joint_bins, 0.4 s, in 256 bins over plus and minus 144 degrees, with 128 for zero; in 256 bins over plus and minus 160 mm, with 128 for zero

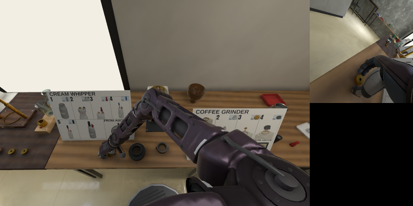R joints 72 -3 -142 69 155 0 -68, 406 120 14, 0 0 -100, 14 99 0, 36, tips 13 15 105, 20 64 105, 5 64 105, -8 34 54, -18 32 49. Torso joints 748. Base. Head -22 51. Camera 122 -29 723, 58 -23 -78, -37 -93 0

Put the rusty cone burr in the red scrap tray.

130 129 128 130 127 126 128 114 128 128 128 128 128 128 128 128 128 128 128 128 128 128 128 128 128 128 128 128 128
